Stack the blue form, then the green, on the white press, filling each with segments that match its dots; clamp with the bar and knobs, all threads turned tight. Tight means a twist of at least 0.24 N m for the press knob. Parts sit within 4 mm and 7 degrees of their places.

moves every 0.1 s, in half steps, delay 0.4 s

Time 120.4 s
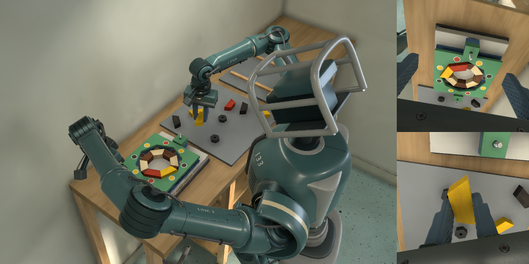C544 R500748517500600500403500524025e567689557 L441724437517596523419500559110e476666363

R403506418498446501500
R405516422498452501500
R414528430499460503500
R429536442499470503500
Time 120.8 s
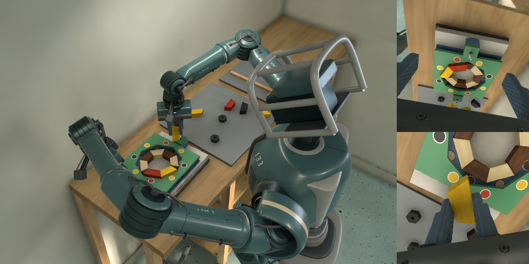C544 R479748499500600500402501483025e541686545 L441724437517596523419500559110e476666363

R442536455501480502500
R463530474501488502500
R482522491
R493514500
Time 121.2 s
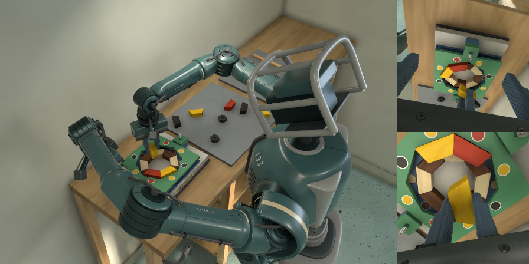C544 R460752482501600500413500451025e522690528 L441724437517596523419500559110e476666363

hold
hold
hold
hold
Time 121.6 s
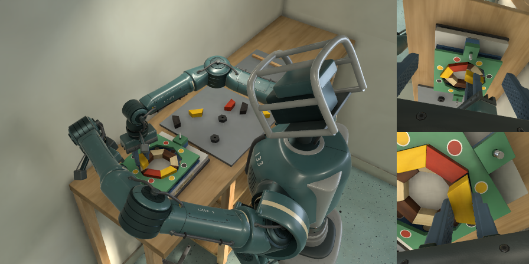C544 R453758477500600500417500444025e516695518 L441724437517596523419500559110e476666363

hold
R501498502
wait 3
R501514504
R501528509500502500500e501510504
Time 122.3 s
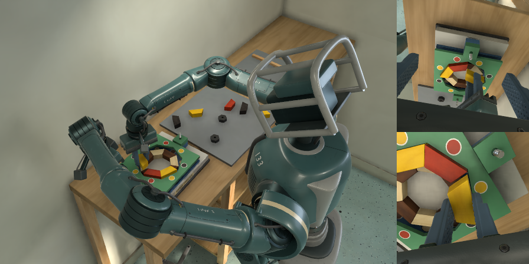C544 R453758477500600500417500445025e516695518 L441724437517596523419500559110e476666363

R500540507e499516503
R501542502e497516499
R499534496
R497518492
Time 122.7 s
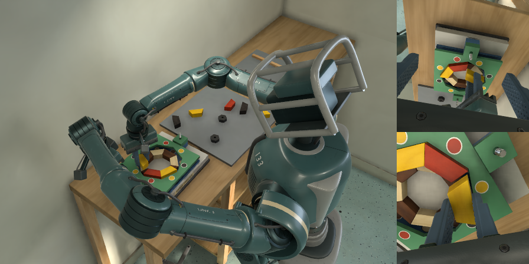C544 R453760478500600500417500445025e516695519 L441724437517596523419500559110e476666363

hold
hold
hold
R500500500500500500510
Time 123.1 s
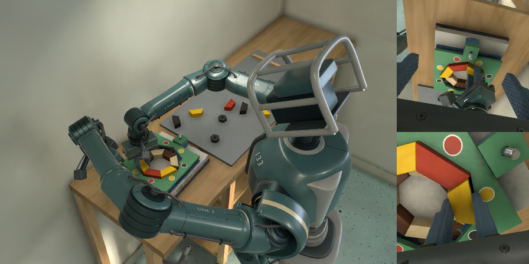C544 R453767478500600500416500445025e515698519 L441724437517596523419500559110e476666363

hold
hold
hold
R500494500
R500482500
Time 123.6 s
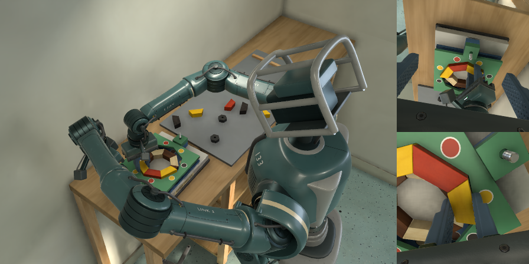C544 R453767478500600500416500445027e515699518 L441724437517596523419500559110e476666363

R500460500
R501436502
R503426512500502500500
R509432528500504500500
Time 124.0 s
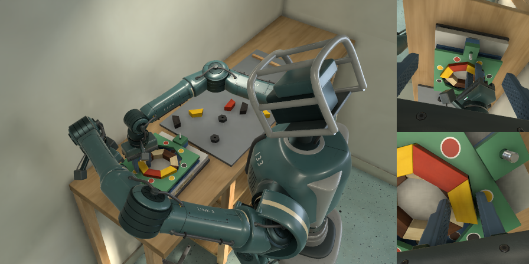C544 R453767478500600500416500445035e515699518 L441724437517596523419500559110e476666363

R518452551499508498500
R526476574500510500500
R533496594500512500500
R538502609500514500500
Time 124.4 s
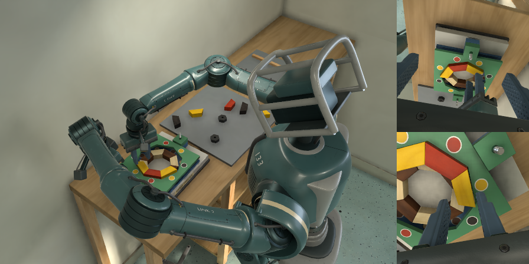C544 R453755479500600501416500446035e516693519 L441724437517596523419500559110e476666363

R540504615500516500500e563498568
R540504615500518500500e563498561
R541512613500518500500e562506555
R539524611500516500500e557516548
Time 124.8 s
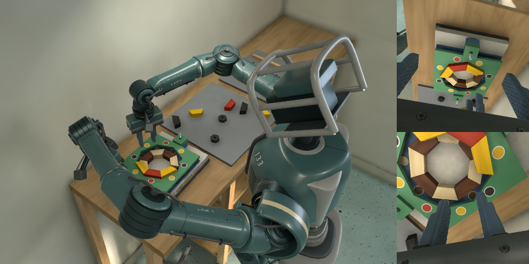C544 R458749493500600500412500452035e524690530 L441724437517596523419500559110e476666363

R539540607501514497500e554520540
R538550605502514499500
R533554594500512500500
R527552578500510500500
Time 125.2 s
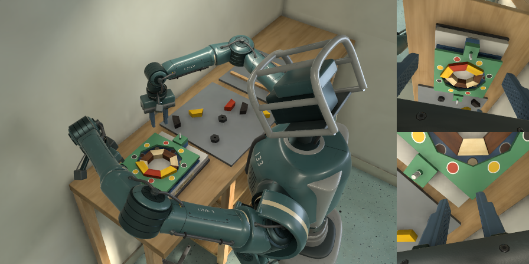C544 R467750517499600500407499463035e538690544 L441724437517596523419500559110e476666363

R521542559
R513528537500504500500
R506516520
hold
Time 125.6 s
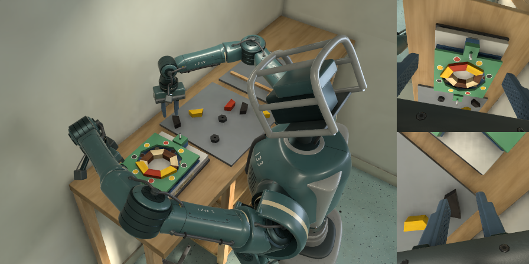C544 R475760539500600500404500472035e548695552 L441724437517596523419500559110e476666363

hold
hold
hold
hold
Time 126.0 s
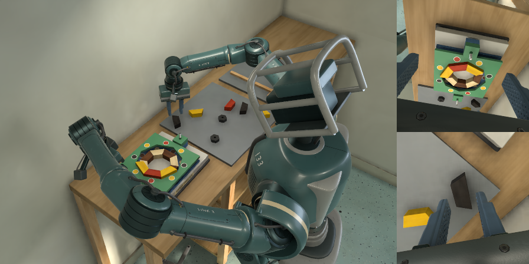C544 R478766548500600499403500476035e552699554 L441724437517596523419500559110e476666363

R499500498
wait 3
R502510503
R503524508500502500500
R503542512
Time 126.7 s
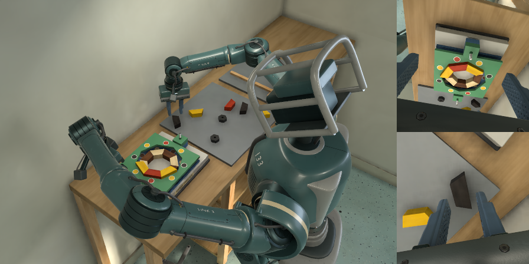C544 R478767548500600500403500476035e552699554 L441724437517596523419500559110e476666363

R503554512502502499500
R502550506
R501534502
R500518500
R500508500501500502465
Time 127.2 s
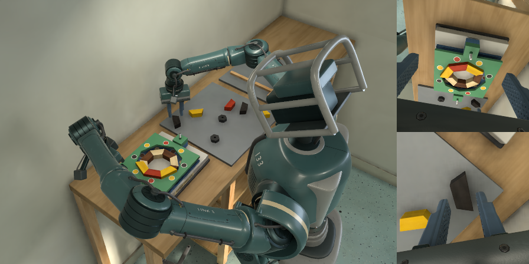C544 R478771550500600500403500477035e552701554 L441724437517596523419500559110e476666363

hold
hold
R500500500
hold
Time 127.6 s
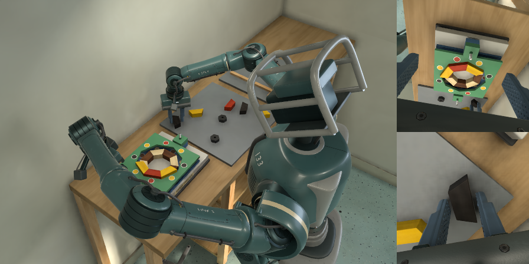C544 R479779550501600500403501477035e551704553 L441724437517596523419500559110e476666363

hold
hold
hold
R501502502
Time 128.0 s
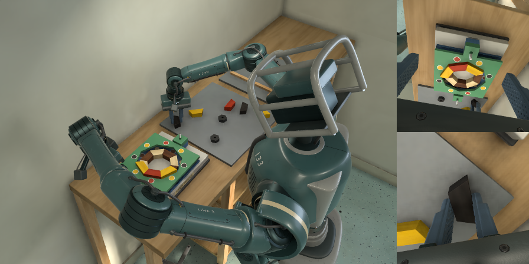C544 R479780550500600501403500477025e551704554 L441724437517596523419500559110e476666363

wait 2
R501488502
R500472500
R497442495498502501500
R494420487e502462499
R485408467500506500500
R474410440499512498500
R462424417499518498500
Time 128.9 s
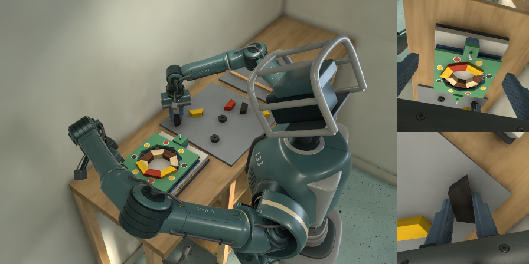C544 R479776550500600501403500477025e552703554 L441724437517596523419500559110e476666363

R455438402500520500500
R450454391500522500500
R448468388500524500500
R449484387499524498500e431482441
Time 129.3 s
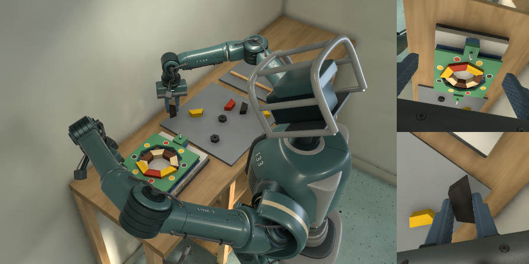C544 R475757542500600500401500484025e550695552 L441724437517596523419500559110e476666363

R448496385499524498500
R450510391500524500500
R455524398500520500500
R461536415498516501500
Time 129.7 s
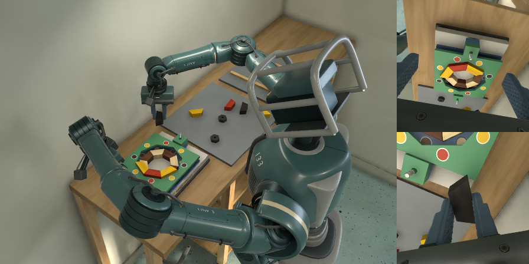C544 R464748519500600500400500500025e537690543 L441724437517596523419500559110e476666363

R470542435499510503500
R482536464
R493524486500502500500
hold
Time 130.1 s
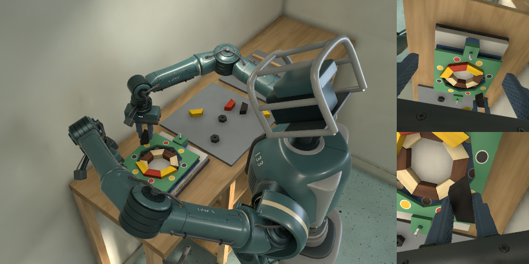C544 R454751496501600500401501516025e523690529 L441724437517596523419500559110e476666363

R500504500
hold
hold
R504512502500502500500
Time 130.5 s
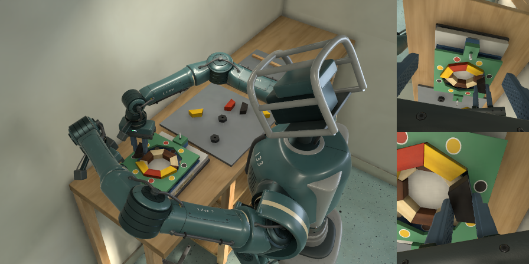C544 R451758489500600500402500520025e518694522 L441724437517596523419500559110e476666363

R508526504
R505538504500502500500
R501538502
R496528498
R492516496
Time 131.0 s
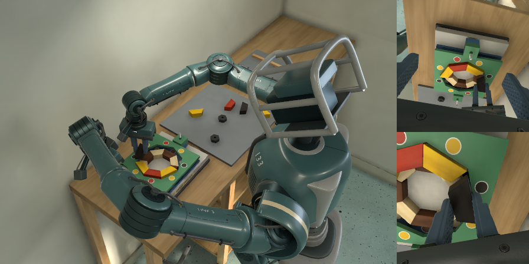C544 R451760490500600500402500521025e518694522 L441724437517596523419500559110e476666363

hold
hold
hold
R500500500500500500510
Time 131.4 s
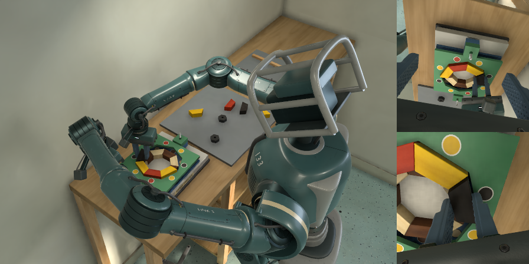C544 R451766490500600500402500521025e518698523 L441724437517596523419500559110e476666363

hold
R500500500
hold
R500492500
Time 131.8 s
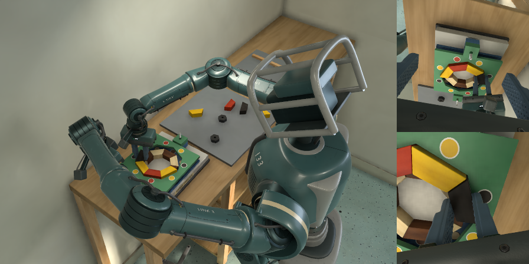C544 R451767490500600500402500521026e517699522 L441724437517596523419500559110e476666363

R500482500
R501462502
R502436503
R508426512500506500500
R517432525500512500500e522458521
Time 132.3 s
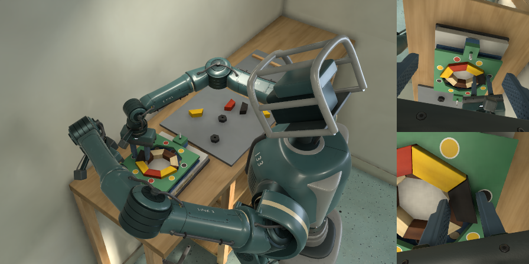C544 R451766490500600500402500521035e517698522 L441724437517596523419500559110e476666363

R530454547500522500500e538466542
R546478571500532500500e549478558
R558496589500540500500
R562502598499546498500
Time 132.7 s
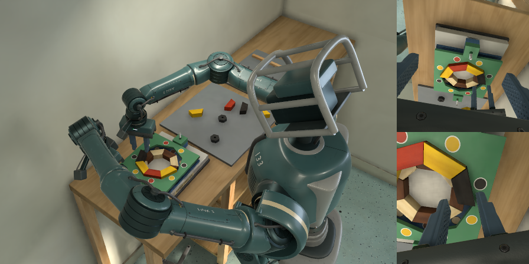C544 R451755491500600500403500523035e519693523 L441724437517596523419500559110e476666363

R565504603499550498500
R565502603502550499500
R568506604502550499500
R567512602500550500500
